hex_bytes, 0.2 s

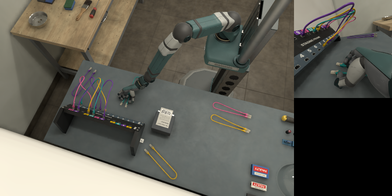R -208 1241 481, -28 58 -76, -94 1 35, 21, tips 17 22 106, 17 73 108, 6 43 77. Base. Camera 2090, -5 93 38, 100 5 0

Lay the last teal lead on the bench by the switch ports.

7E18496C57768FC85BC6180080080080080080080A8067ED800800800
